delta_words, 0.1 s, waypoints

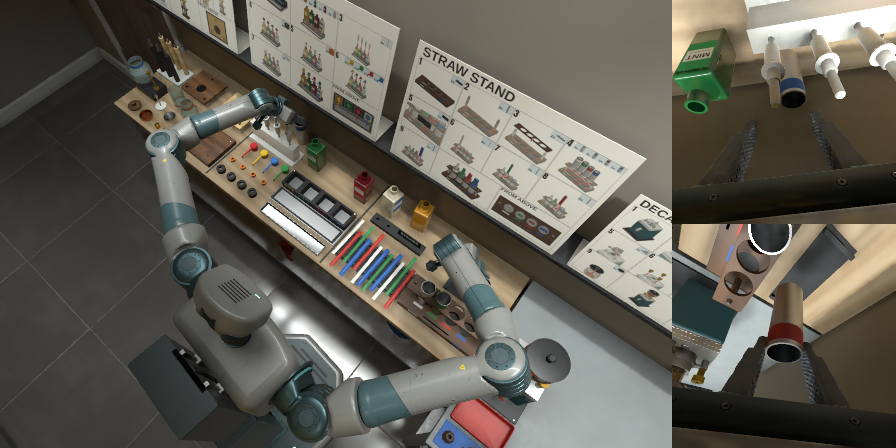R 432 1269 438, 57 81 -10, 19 -1 98, 47. L -169 1296 1130, 38 81 45, -77 0 64, 74. Base. Camera 1488, -1 89 46, 100 2 0

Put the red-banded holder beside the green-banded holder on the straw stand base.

R left 53 up 18 near 48 tipnear 1 cw 10 tipleft 1 close 10 L left 1 B500500500
